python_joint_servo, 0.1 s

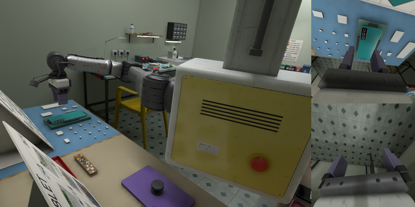R joints 81 18 -116 98 -104 64 -94, 448 -35 726, 0 0 -100, 0 -100 0, 94. L joints 85 38 86 104 -88 -98 17, 79 713 975, 0 1 -100, 35 94 1, 45. Torso joints 265. Base. Camera -499 28 1310, 87 34 -37, 40 -91 9
right.servo_j([1.410, 0.306, -2.020, 1.718, -1.820, 1.110, -1.635])
right.gripper.move(0.094)
left.servo_j([1.485, 0.667, 1.492, 1.823, -1.533, -1.712, 0.305])
left.gripper.move(0.045)
torso.move(0.265)
base.move(0.000, 0.000, 0.000)

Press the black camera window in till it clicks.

right.servo_j([1.411, 0.307, -2.020, 1.719, -1.820, 1.111, -1.635])
left.servo_j([1.556, 0.660, 1.447, 1.821, -1.589, -1.701, 0.307])
left.gripper.move(0.060)
